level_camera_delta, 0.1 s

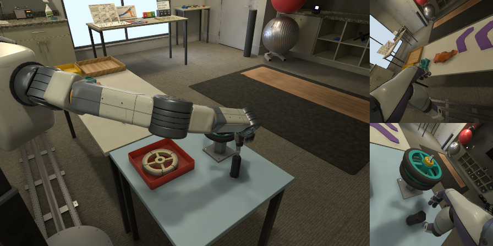R 221 607 766, 0 100 0, 29 0 96, 47, tips 15 16 124, 23 78 125, 6 78 126, -10 40 66, -22 39 60. L -867 368 1179, 0 100 0, -40 0 -92, 96, tips 15 12 123, 21 -106 124, 4 -106 125, -13 -107 122, -28 -104 102. Base. Camera 765, 0 54 84, 100 0 0

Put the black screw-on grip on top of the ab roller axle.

R500517499500498500501t500500500i500500500m500500500r500500500l501500499 L500500500 B500500500
